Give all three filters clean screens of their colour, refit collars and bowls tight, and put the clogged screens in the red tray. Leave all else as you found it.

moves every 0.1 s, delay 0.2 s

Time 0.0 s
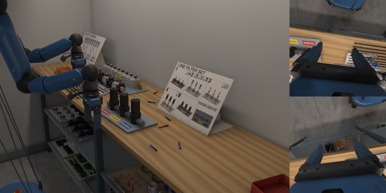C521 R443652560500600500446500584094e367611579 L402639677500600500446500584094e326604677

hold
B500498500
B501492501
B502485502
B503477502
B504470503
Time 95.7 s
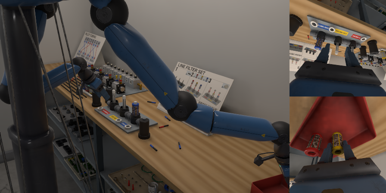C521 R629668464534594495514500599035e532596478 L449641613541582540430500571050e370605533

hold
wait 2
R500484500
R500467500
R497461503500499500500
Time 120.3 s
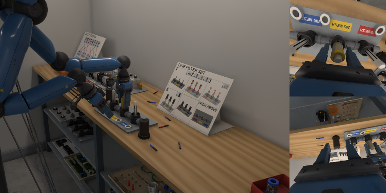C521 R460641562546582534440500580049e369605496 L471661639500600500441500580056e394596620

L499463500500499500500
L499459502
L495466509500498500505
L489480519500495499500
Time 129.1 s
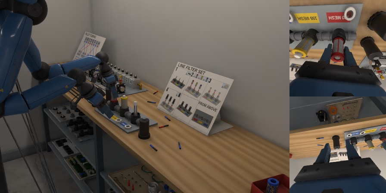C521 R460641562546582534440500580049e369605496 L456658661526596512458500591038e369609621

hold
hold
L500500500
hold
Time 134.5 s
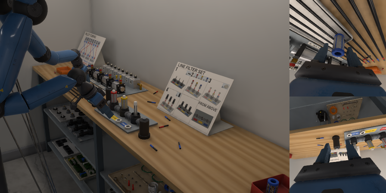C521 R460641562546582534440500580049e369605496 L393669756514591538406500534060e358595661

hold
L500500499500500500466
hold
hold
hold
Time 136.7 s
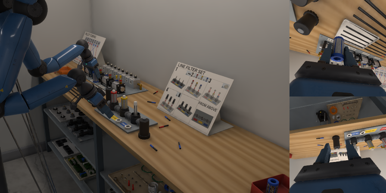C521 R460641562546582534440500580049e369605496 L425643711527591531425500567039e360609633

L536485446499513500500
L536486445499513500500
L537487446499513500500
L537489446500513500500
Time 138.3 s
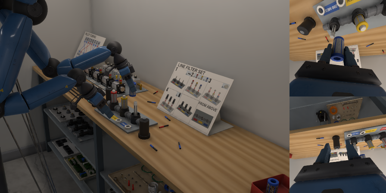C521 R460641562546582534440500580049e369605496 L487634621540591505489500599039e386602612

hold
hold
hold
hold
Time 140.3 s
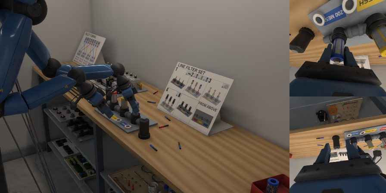C521 R460641562546582534440500580049e369605496 L490660617541591502494501600039e386602610

L501500499501500500516
hold
hold
L500500500
L500497500
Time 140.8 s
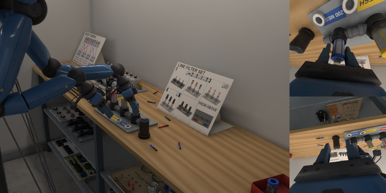C521 R460641562546582534440500580049e369605496 L490660617541591502494500600055e386602610

L499483500
L499467501
L498459501500499500500
L494460502
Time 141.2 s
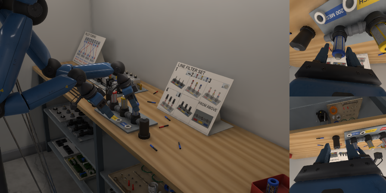C521 R460641562546582534440500580049e369605496 L490655616541591503494500600055e386602610

L485472505500497499500
L477486509500496498500
L475494510500496499500
L476498509500495499500
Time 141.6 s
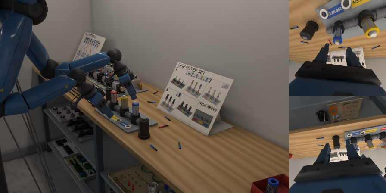C521 R460641562546582534440500580049e369605496 L485640618542591504491500600055e384603610

L477500509500495499500
L477501509500496499500
L477501508500496499500
R500501502500500501505 L475500509501496499500
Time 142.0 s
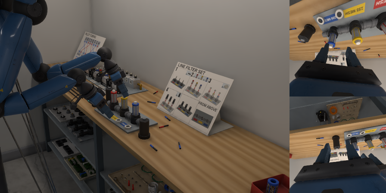C521 R460641562546582534440500580049e369605496 L473639623543590507483500599055e371609610

R501507513498500503500 L465500513501494498500
R503514527495500506500 L454501517500492497500
R504521540492500510500 L445502521501490497500
R505526548491500513500 L439502524501489497500
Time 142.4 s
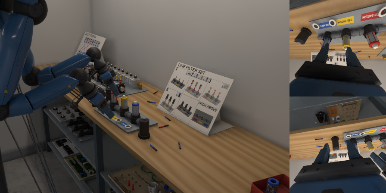C521 R460643566543584532440500580054e372607497 L460639627545589511476500597055e362613610

R506527551491500514500 L437502525501489497500
R505526551490500514500 L437502524502489497500
R504525551490500513500 L437502523502489497500
R504525550491500513500 L436501523502489497500
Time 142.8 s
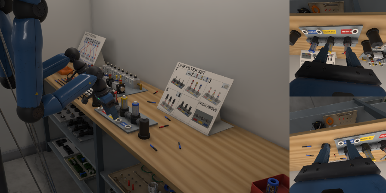C521 R463656590524596517440500580054e401616517 L430640638547586521459500591055e329615604

R504524547492500513500 L437501523502489497500
R504522543493499512500 L442501522502489497500
R504516533494499509500 L456501517502492498500
R502510521496500506500 L471501511502495499500
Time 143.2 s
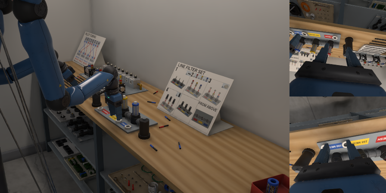C521 R464666609508600505440501580054e414614536 L405640646547583529446501584055e311610593

R501505510 L486501505501497500500
L496500501
L499500500
R500500499
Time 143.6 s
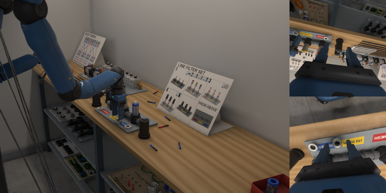C521 R465670617500600499440501580054e422609550 L394641650546582534440500580055e306605581

R500501500
R501507500
R502513500
R502515500
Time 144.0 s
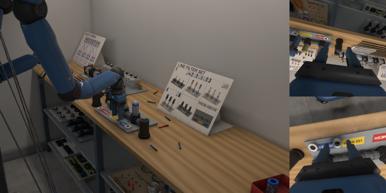C521 R465670617500600500440500580054e422609550 L394641650546582534440500580055e306605580

R502512500
R501506500
hold
R500500499
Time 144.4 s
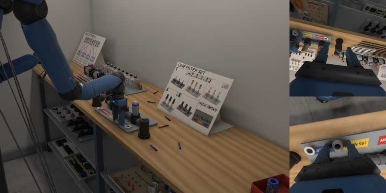C521 R466676617500600500440500580054e422608550 L394641650546582534440500580055e305605581

R500500499500500500469
R500500500
hold
hold
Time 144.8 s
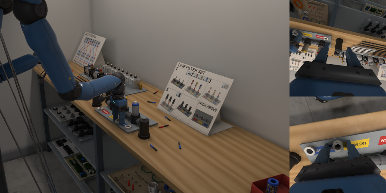C521 R466676617500600500440500580054e422608550 L394641650546582534440500580055e306605581

hold
hold
hold
hold
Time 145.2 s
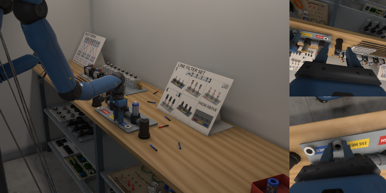C521 R466676617500600500440500580033e422608550 L394641650546582534440500580055e306605581

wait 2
R500486500
R501470501
R502459506
R503453512
R504449516
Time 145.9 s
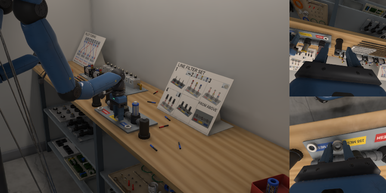C521 R466668617500600500440500580033e422608551 L394641650546582534440500580055e306605581

R504451518
R504463518
R505477518
R506490522
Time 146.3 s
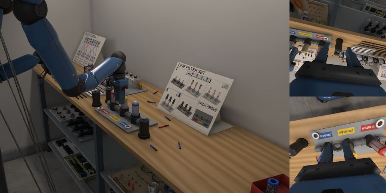C521 R467646625501600500440500580033e427604559 L394641650546582534440500580055e305605581

R507499526
R506505524
R505506519
R503504510
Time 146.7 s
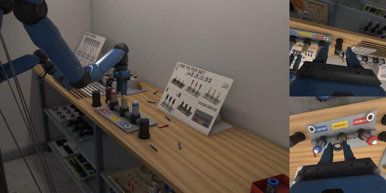C521 R470643635500600499440501580033e431597568 L394641650546582534440500580055e305605581

hold
hold
hold
hold
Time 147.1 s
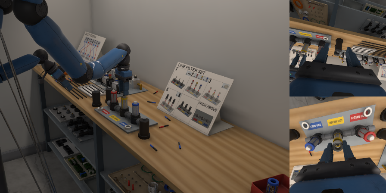C521 R471645639500600500440500580033e431596570 L394641650546582534440500580055e306605581

hold
R500503500
R500506500
R500508500
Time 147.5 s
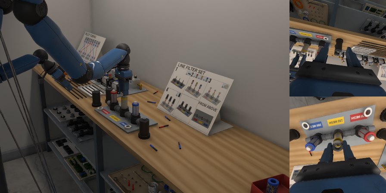C521 R471645638500600500440500580033e431596570 L394641650546582534440500580055e305605581

R500507500
R500507500
R499508499
hold
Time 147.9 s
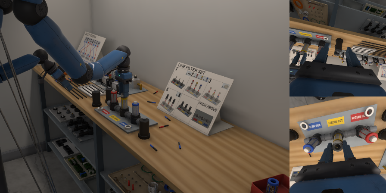C521 R471648639500600500440500580033e431596570 L394641650546582534440500580055e306605581

hold
hold
R499501499500500501520
hold
hold
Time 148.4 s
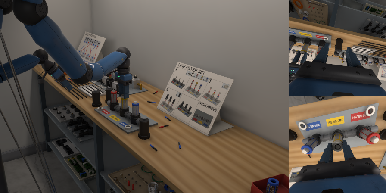C521 R471649639501600500440500580033e431596569 L394641650546582534440500580055e306605581

hold
hold
hold
R500492499 L504503501499500501500
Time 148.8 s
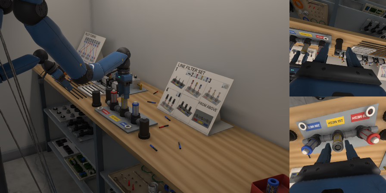C521 R471650639500600500440500580053e431596569 L394641650546582534440500580055e305605581

R500479498 L511508502497500504500
R502476489 L520514503495500507500
R505485474 L528520505493500509500
R507496463 L532523505492500511500
